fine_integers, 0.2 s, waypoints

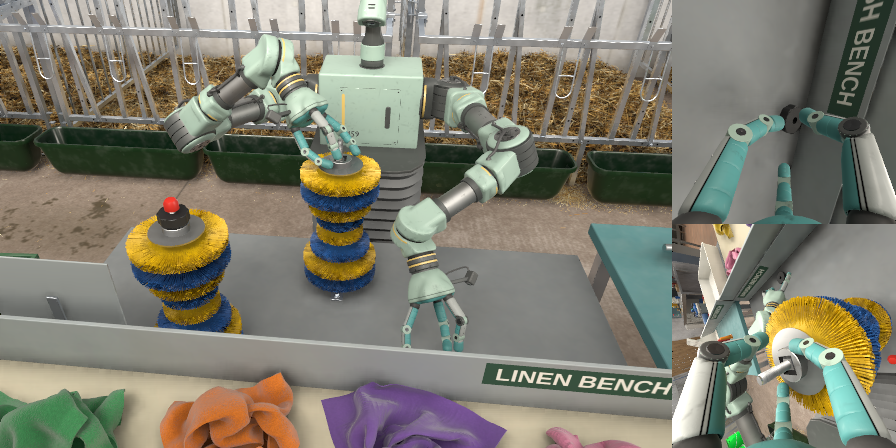R 494 -56 335, 46 56 -69, -68 -28 -68, 59, tips 0 -28 147, 11 9 149, -61 34 149. L 714 187 54, 65 31 -70, 40 64 66, 59, tips 0 28 147, 7 -4 147, -66 -38 147. Base. Camera 1411 49 807, -82 -9 -57, -11 99 0
49356,-5556,33510,-20328,11651,-1673,5859,0,-2833,14685,1061,914,14902,-6094,3354,14929,71422,18701,5447,8634,23244,7546,5939,0,2821,14688,723,-409,14680,-6632,-3825,14672,0,0,0

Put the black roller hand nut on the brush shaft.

49374,-5542,33476,-20282,11602,-1727,5418,0,-2844,14652,461,314,14602,-6214,3409,14932,73925,20157,4304,8600,23111,7371,5977,0,2815,14691,735,-353,14645,-6629,-3812,14680,-3,6,5
